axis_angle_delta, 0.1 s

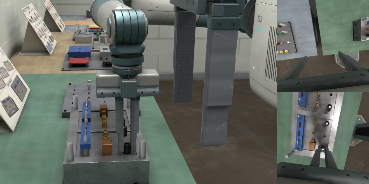R 491 133 65, 0 0 -100, -100 1 0, 16. L 446 504 278, 0 0 -100, 0 -100 0, 128. Base. Camera 570 937 435, -12 -95 -29, -99 12 1

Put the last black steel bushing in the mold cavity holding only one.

right position: 0.0 0.0 0.0; rotation: 0.00 -1.00 0.00 0.4; gripper: 2.6
left position: 0.0 0.0 0.0; rotation: 0.99 0.15 0.00 0.1
base: 0.0 0.0 0.0
